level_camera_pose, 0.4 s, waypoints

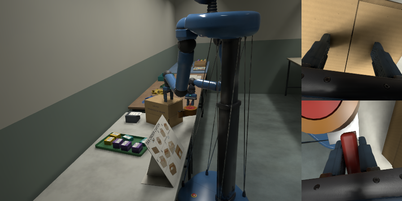R 293 677 1840, -15 94 -30, -91 -1 42, 26. L 119 614 1923, -1 100 1, -69 0 -72, 75. Base. Camera 850, -2 30 95, 100 7 0
R573669710485594470409499542026 L530654731499600501431500428075 B500500500

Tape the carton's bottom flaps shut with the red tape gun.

R574655725480594472404486522012 L530656730498600502431500428075
